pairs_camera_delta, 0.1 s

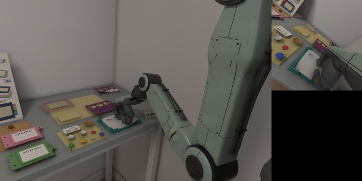R -62 143 872, -9 92 39, -64 -35 68, 5, tips 22 39 127, 24 74 129, 8 52 86, -13 49 77. Base. Camera 461, 8 -93 -37

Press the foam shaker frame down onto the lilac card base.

position x=+0 y=+6 z=+2 rotation rx=-0.3 ry=+0.1 rz=-0.3 grip=+5 thumb thumb_x=+0 thumb_y=-3 thumb_z=+2 index index_x=-1 index_y=+3 index_z=+2 middle middle_x=+0 middle_y=+0 middle_z=+2 ring ring_x=+0 ring_y=+0 ring_z=+1 | base forward=+0 left=+0 turn_left=+0.0
